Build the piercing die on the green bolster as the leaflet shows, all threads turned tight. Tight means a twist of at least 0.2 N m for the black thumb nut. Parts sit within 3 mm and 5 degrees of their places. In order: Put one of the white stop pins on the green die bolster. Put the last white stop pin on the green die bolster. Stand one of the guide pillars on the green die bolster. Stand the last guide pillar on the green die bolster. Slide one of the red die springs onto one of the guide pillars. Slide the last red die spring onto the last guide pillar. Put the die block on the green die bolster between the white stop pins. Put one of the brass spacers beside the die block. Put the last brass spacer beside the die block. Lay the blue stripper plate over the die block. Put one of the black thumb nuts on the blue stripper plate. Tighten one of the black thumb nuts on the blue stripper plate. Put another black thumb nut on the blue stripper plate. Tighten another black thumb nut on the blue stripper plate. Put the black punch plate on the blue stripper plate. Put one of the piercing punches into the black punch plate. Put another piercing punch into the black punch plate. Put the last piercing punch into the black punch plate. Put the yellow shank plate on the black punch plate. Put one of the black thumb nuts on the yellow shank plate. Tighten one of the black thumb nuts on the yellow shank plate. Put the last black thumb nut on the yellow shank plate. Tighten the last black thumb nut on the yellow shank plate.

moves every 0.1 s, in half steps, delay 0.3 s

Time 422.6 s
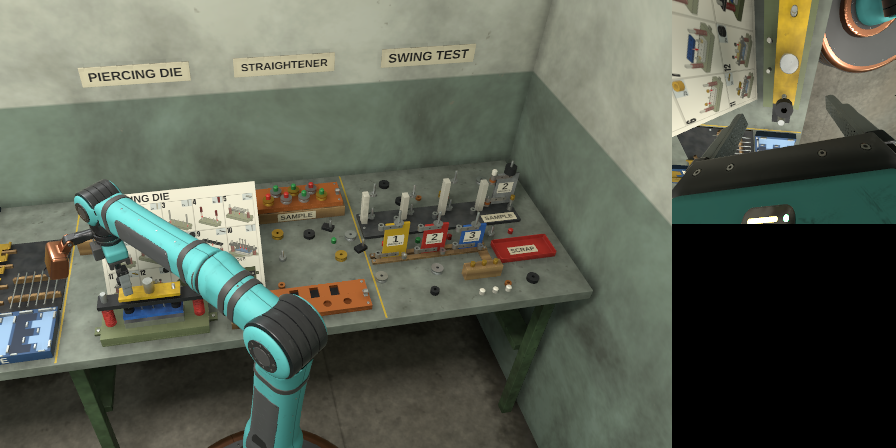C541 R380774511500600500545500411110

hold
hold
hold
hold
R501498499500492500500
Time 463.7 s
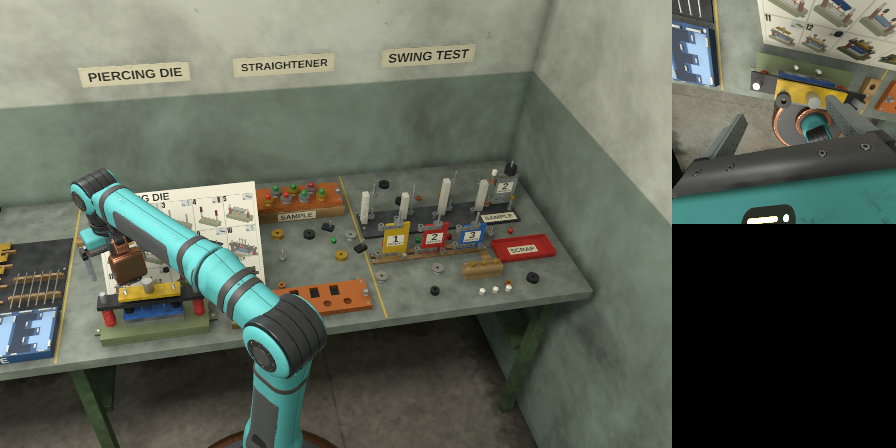C541 R380767512500600500580500560110

R500496497
hold
R501500499
R501506499
R501510499
R501512499
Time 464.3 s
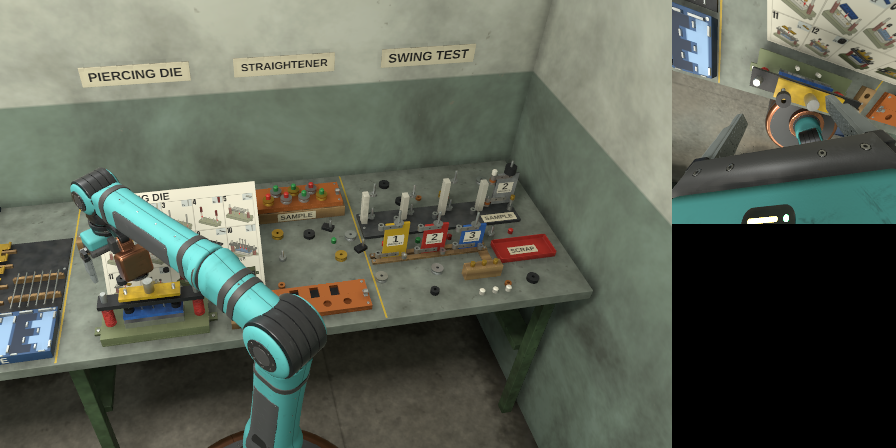C541 R380766511500600500575500567110

R501512499
R501512499
R500512497
R500514497
R500514497
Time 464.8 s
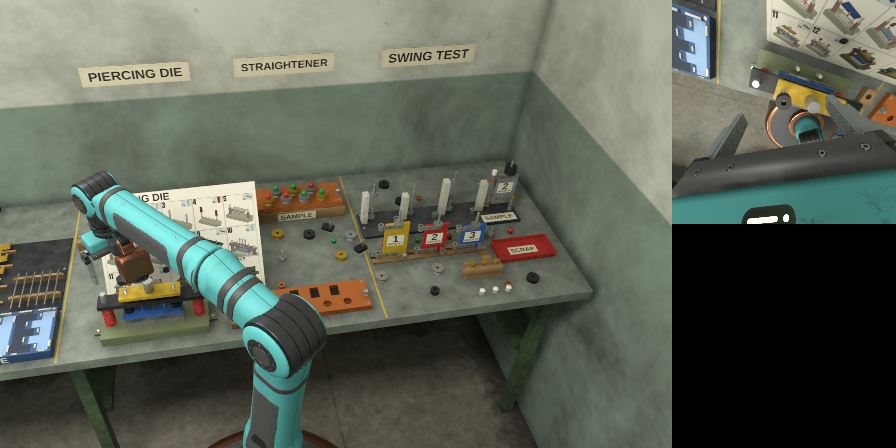C541 R380769511500600500575500567110

R501514499
R501512499
R501512499
R501512499
R501514499
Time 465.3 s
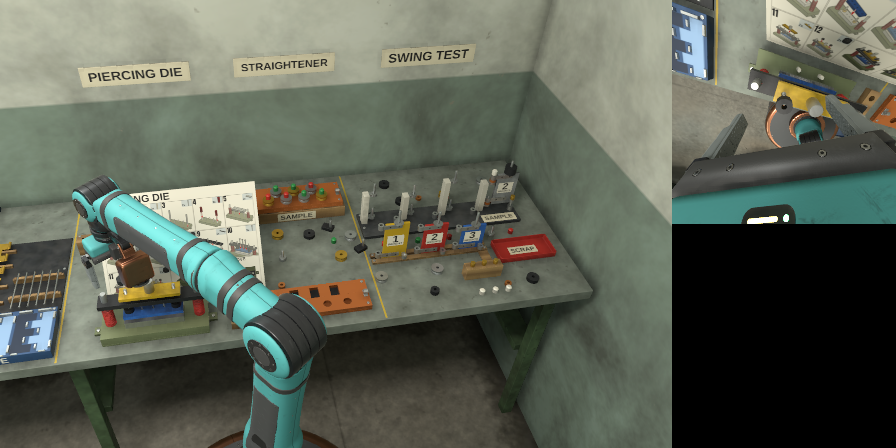C541 R380772511500600500575500567110

R501514499
R501514499
R502514496
R502512496
R500510497
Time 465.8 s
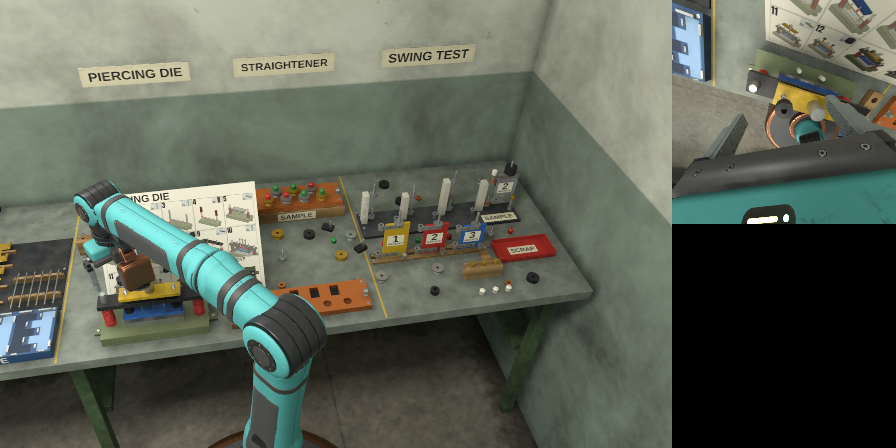C541 R380775512500600500575500567110

R501504499
hold
hold
hold
R501498499501500501460
